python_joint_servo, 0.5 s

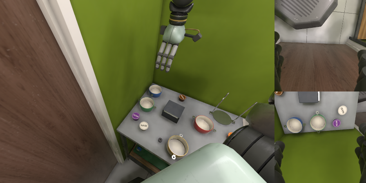R joints 158 39 -148 101 -79 45 6, 488 -353 1272, 0 0 -100, -56 83 0, 126, tips 0 -73 145, 23 71 147, 0 71 147, -23 71 147. L joints -42 5 -9 127 0 -97 -46, 163 196 755, -22 0 -98, -56 82 12, 126, tips 0 76 145, 23 -74 147, 0 -74 147, -23 -74 147. Torso joints 810. Base. Head -24 46. Camera 127 -34 1538, 63 -28 -72, -41 -91 0
right.servo_j([2.766, 0.676, -2.580, 1.758, -1.372, 0.792, 0.106])
right.gripper.move(0.126)
right.move_thumb(0.000, -0.073, 0.145)
right.move_index(0.023, 0.071, 0.147)
right.move_middle(0.000, 0.071, 0.147)
right.move_ring(-0.023, 0.071, 0.147)
left.servo_j([-0.729, 0.081, -0.151, 2.213, 0.009, -1.695, -0.797])
left.gripper.move(0.126)
left.move_thumb(0.000, 0.076, 0.145)
left.move_index(0.023, -0.074, 0.147)
left.move_middle(0.000, -0.074, 0.147)
left.move_ring(-0.023, -0.074, 0.147)
torso.move(0.810)
base.move(0.000, 0.000, 0.000)
head.move(-0.422, 0.800)

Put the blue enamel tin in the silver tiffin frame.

right.servo_j([2.769, 0.679, -2.579, 1.761, -1.372, 0.791, 0.108])
right.move_thumb(0.000, -0.073, 0.146)
right.move_middle(0.000, 0.072, 0.147)
right.move_ring(-0.023, 0.072, 0.147)
left.servo_j([-0.730, 0.082, -0.152, 2.213, 0.008, -1.694, -0.795])
base.move(0.014, 0.001, 0.115)
head.move(-0.420, 0.800)
